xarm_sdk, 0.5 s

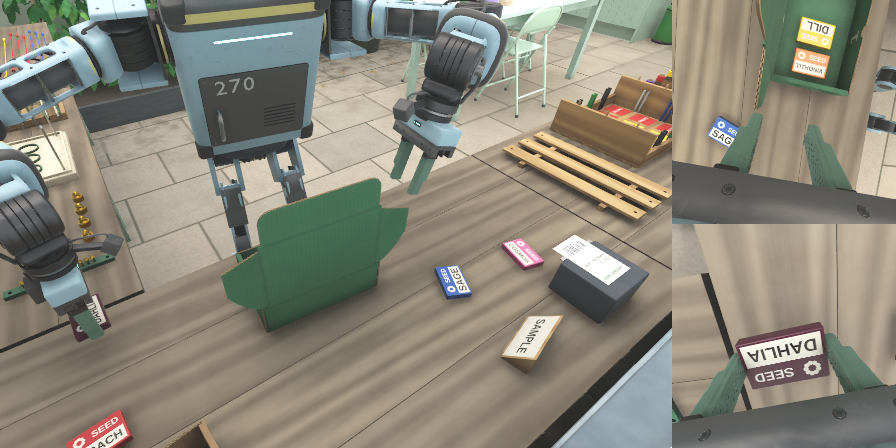R 507 -421 82, 0 -1 -100, 97 26 0, 77. L 552 155 229, 3 -30 -95, -100 -8 0, 44. Base. Camera 1037 -188 634, -69 29 -66, 39 92 0
right.set_servo_cartesian([507.0, -421.3, 82.5, 180.0, 0.3, 104.9])
right.set_gripper_position(594)
left.set_servo_cartesian([552.4, 155.5, 228.8, -179.8, -17.3, -85.5])
left.set_gripper_position(337)
base.move(0.0, 0.0, 0.0)

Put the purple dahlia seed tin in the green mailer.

right.set_servo_cartesian([507.1, -421.3, 82.5, 180.0, 0.3, 104.9])
right.set_gripper_position(518)
left.set_servo_cartesian([586.3, 165.9, 236.6, -179.8, -19.8, -85.1])
